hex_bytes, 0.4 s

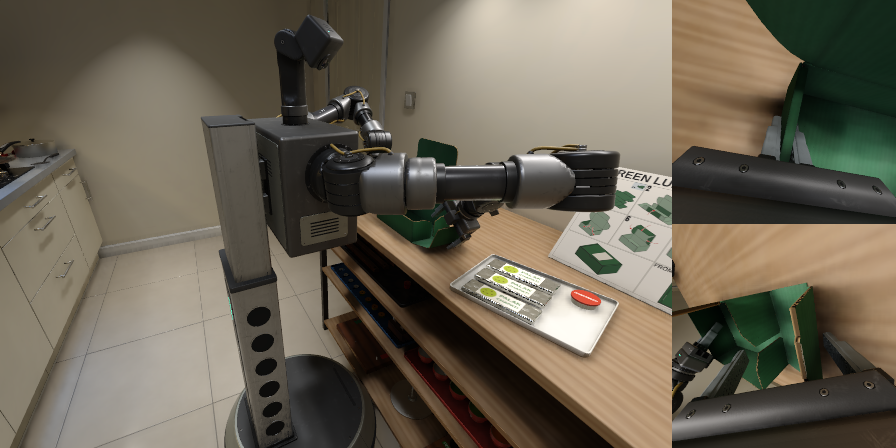R 334 441 904, -25 77 59, 31 64 -70, 104. L 235 462 1170, 47 86 20, 40 0 -92, 10. Base. Camera 499, -1 42 91, 100 1 0

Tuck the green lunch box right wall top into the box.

7F56D17D68418478550DE800800800800800800EBA800800800
